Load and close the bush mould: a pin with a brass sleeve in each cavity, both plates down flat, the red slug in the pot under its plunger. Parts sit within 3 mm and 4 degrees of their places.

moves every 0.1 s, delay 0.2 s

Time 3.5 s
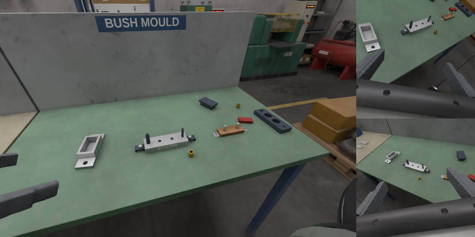C535 R563518302431541560564495577110e613565254 L443550286540558571589496454110e389573212

hold
B497500500
B488500500
B476500500
B465500501
B455500501
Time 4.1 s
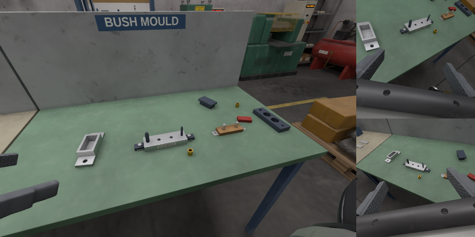C535 R563518302431542560564496577110e614564253 L443550286540558571589495454110e390573212

B448500501
B442500501
B438500501
B436500501
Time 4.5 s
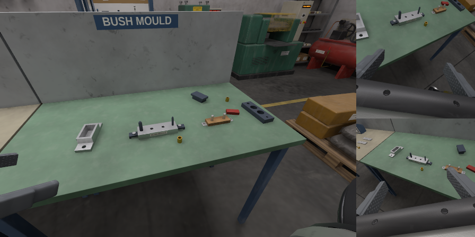C535 R563518302431541560564495577110e613565254 L443550286540558571589496454110e389573212

B437500501
B440500501
B445500501
B452500501
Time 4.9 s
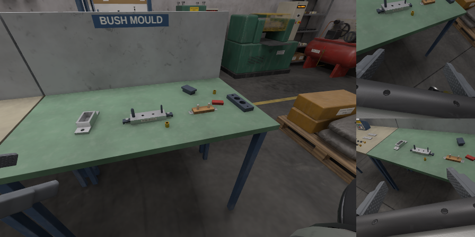C535 R563518302431541560564495577110e613565254 L443550286540557572589496454110e389573212

B461500500
B471500500
B482500500
hold
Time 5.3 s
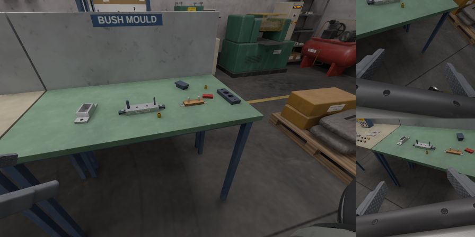C535 R563518302431541560564495577110e613565254 L443550286540557572589496454110e389573212

B501500495
B505500487
B508500476
B510499466
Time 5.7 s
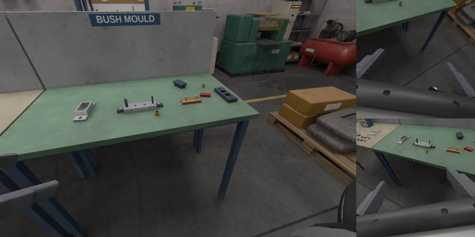C535 R563518302431541560564495577110e613565254 L443550286540558572589496454110e389573212

L500500501 B513499458
R501500500 L501500501 B516499450
B518499443
B520499436
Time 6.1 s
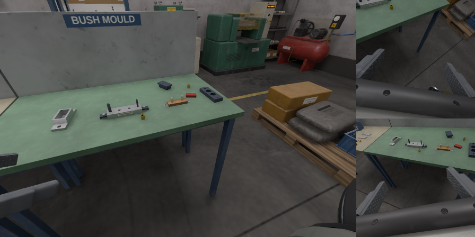C535 R563518302431541560564495577110e613565254 L443550286540558572589496454110e389573212

B522499431
B523499427
R500500500 B524498424
B525498422
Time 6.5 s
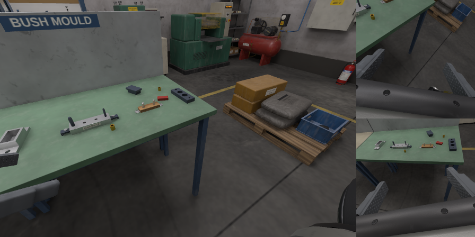C535 R563518301431541560564495577110e613565254 L443550286540558571589496454110e389573212

B525498422
B525498423
B524498424
B523499427
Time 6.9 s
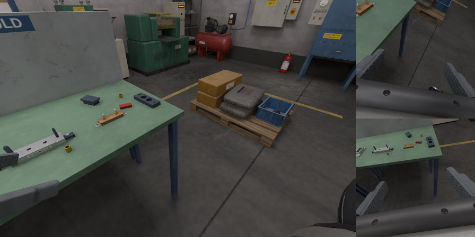C535 R563518301431541560564495577110e613565254 L444550286540558571589496454110e389573213

B522499432
B520499439
B518499445
B515499452
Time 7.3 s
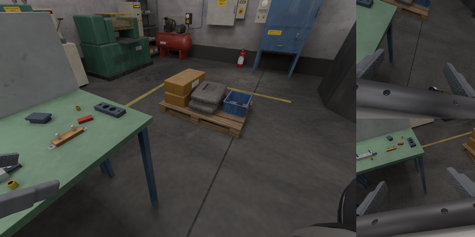C535 R563518301431541560564495577110e613565254 L444550286540558571589496454110e389573212

B512499460
R500500500 B510500469
B507500479
R499500500 B504500489
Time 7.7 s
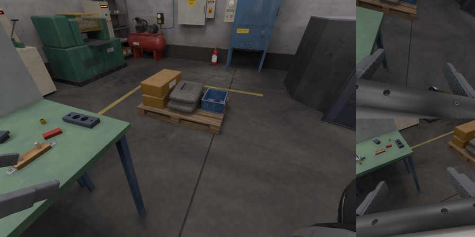C535 R563518301431541560564496577110e613565254 L443550286540558571589496454110e389573212

R499500500 L500500499 B502500499
B504500510
B509500522
L498500501 B515501534
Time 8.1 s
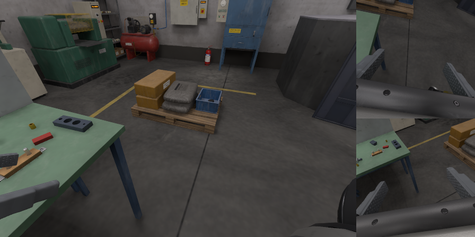C535 R563518302431541560564495577110e613565254 L443550286540558572589496454110e389573213

B520501545
R499500501 L499500500 B523501554
B526501562
B529502568
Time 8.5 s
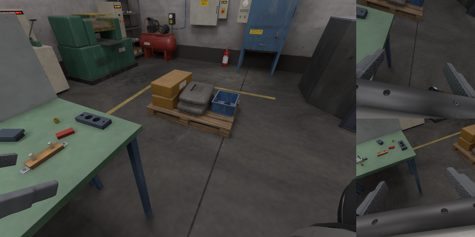C535 R563518302431541560564495577110e613565254 L443550286540558571589496454110e389573212

R499500501 L499501500 B532502572
B532502575
R499500500 B532502575
B531502572
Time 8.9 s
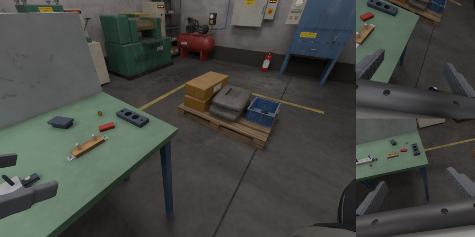C535 R563518302431541560564496577110e613564254 L443550286540558571589496454110e389573212

B529502568
B527502563
B523502555
R501500499 B519501546
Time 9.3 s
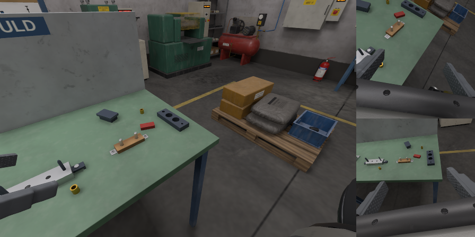C535 R562518302431541560564496577110e613564254 L443550286540558571589496454110e389573212

B515500536
B510500524
B505500512
R501499498 L501499500
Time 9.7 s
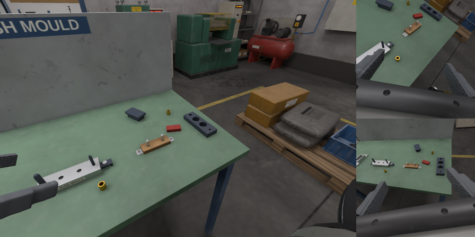C535 R563518302431542560564496577110e613564253 L443550286540558571589495454110e389573211

hold
hold
hold
R500500501 L499500500
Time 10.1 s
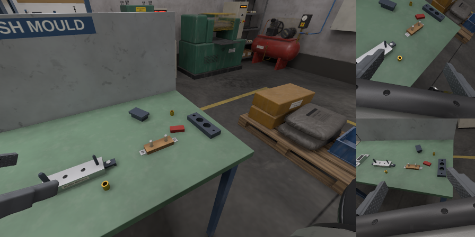C535 R563518302431541560564495577110e613564254 L443550286540558571589496454110e389573212

R499503505 L494502500500498500500
R497507512499499499500 L486506501500496500500
R493514522498499498500 L474511502499492501500
R490520532498499498500 L463515502499489501474
R487525538498498497500 L454518502499487501500
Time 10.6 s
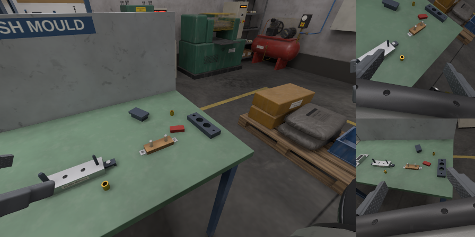C535 R562520306431543559563496577110e613565254 L439552286536558573591496458110e389574207

R483528540498498497500e501498507 L449520502499485501500
R479530539497499497500e502495511 L448520502499484501500
R476530537497499496460 L448521502499485501500
R473531534497498496460 L448521502498485502500
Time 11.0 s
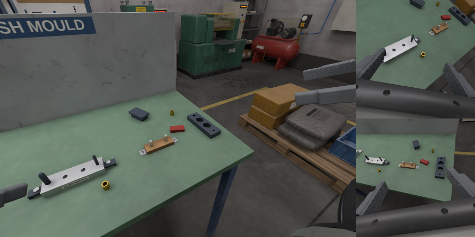C535 R555531322431547555561496579110e614564257 L418560287520559578598496478110e390575191

R470531531497498497460e506484518 L448520502498484501500
R467531528497498497500e505482523 L449520502499484501500
R464530525498498496500e504478528 L449521501499485501500
R462530522498499496500e502475532 L449520500498485501500
